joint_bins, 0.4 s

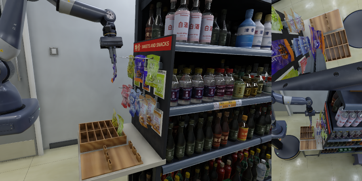R joints -7 28 70 -17 80 -80, 550 -3 1182, 8 -27 -96, -100 -1 -8, 2. Torso joints 583. Camera 370 -758 1203, 37 90 -22, 93 -37 3

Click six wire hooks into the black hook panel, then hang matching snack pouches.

134 157 77 130 160 112 0 128
